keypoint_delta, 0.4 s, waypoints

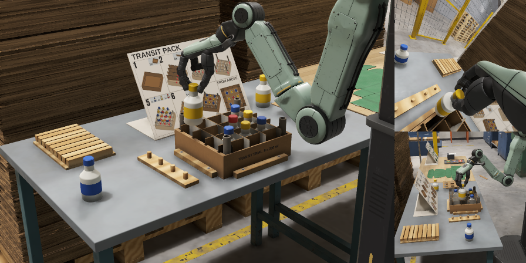R -19 536 1588, -13 99 6, -90 -14 42, 20, tips 20 36 149, 30 76 150, 8 75 149, -13 51 68. Base. Camera 780, -1 39 92, 100 2 0

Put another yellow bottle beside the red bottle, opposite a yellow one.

R563526525492498500518504487t502519495i499490497m500492497r500500500 B500500500
